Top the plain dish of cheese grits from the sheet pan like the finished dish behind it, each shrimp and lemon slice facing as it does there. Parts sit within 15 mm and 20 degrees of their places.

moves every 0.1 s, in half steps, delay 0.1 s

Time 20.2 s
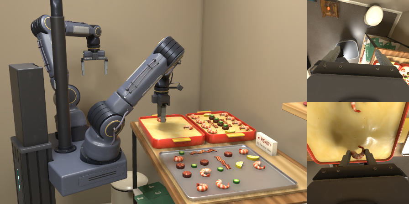C514 R507625655500600500529500404045e512536581 L420585733500600500595500531110e374518670

R447518558502480501500
R460524542502484501500
R479532523502490501500
R489538508
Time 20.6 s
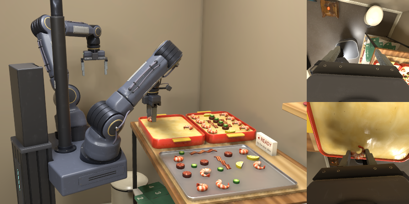C514 R496629667500600500542500409045e512540595 L420585733500600500595500531110e374518670

R497532501
R498520499
R499510497
hold
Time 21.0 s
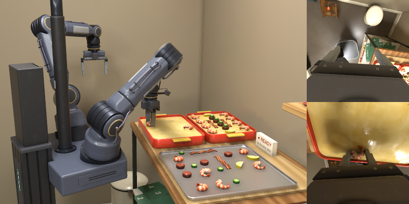C514 R496635668500600500543500410045e512543598 L420585733500600500595500531110e374518670

hold
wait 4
R502500496
hold
hold
